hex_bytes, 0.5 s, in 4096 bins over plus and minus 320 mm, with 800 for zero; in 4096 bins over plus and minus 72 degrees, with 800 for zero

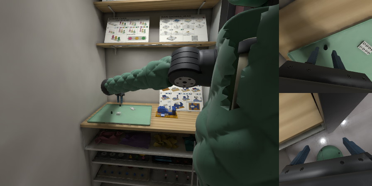R 585 447 780, 11 94 32, 95 0 -32, 110. L -207 417 1412, 0 100 0, 74 0 -68, 43. Base. Camera 472, 0 22 98, 100 0 0

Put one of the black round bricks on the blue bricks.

8008008008008008000008017FC843800800800B61800800800
